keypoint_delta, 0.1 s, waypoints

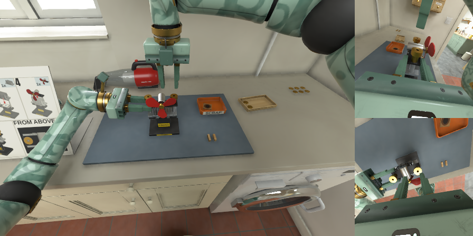R -24 222 362, 0 100 0, 100 0 -4, 31. L -101 300 357, 99 14 8, 8 -1 -100, 32. Base. Head -5 46. Camera 1353, 0 72 70, 100 0 0

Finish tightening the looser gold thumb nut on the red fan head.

R480500498507500464493500536 L500499500496500533501500470 B500500500 E502499
